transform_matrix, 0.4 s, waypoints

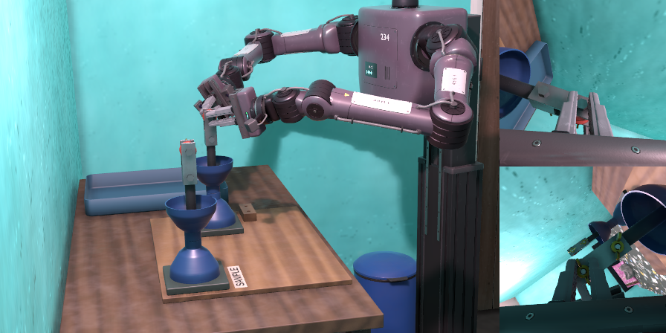R 633 -14 298, 62 74 -26, -50 12 -86, 14. L 644 51 301, 62 -76 -21, 26 -6 96, 13. Base. Camera 1334 1801 683, -39 -88 -26, -91 42 -3
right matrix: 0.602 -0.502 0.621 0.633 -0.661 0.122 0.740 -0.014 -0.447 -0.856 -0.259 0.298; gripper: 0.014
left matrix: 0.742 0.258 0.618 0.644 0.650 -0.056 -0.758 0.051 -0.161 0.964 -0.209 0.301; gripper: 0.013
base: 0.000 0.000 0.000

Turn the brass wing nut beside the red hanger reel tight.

right matrix: 0.601 -0.506 0.619 0.634 -0.661 0.121 0.741 -0.013 -0.450 -0.854 -0.262 0.298; gripper: 0.043
left matrix: 0.739 0.254 0.624 0.644 0.655 -0.054 -0.754 0.051 -0.157 0.966 -0.206 0.301; gripper: 0.027
